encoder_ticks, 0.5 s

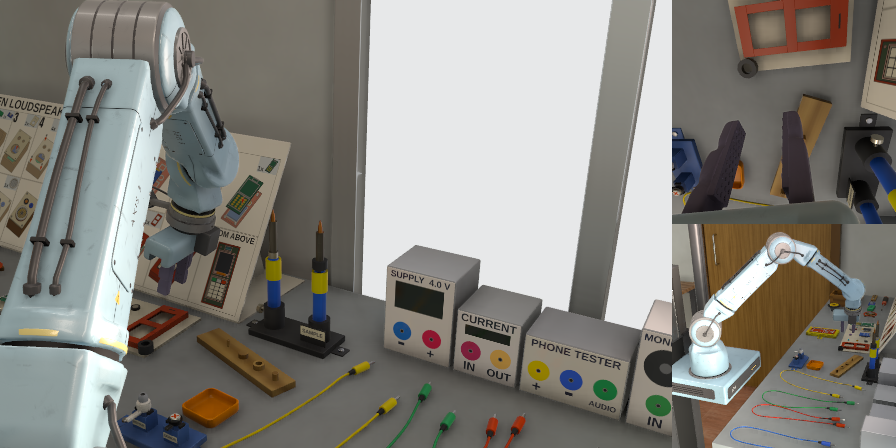R joints -28 40 1 88 4 56 82, 551 322 118, -5 26 -96, 99 17 0, 32. Torso joints 499. Camera -170 -381 568, 80 48 -35, 52 -85 2
1728,2507,2057,3052,2093,2687,2978,32,499

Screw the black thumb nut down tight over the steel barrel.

1700,2516,2069,3200,2322,2408,3149,35,499
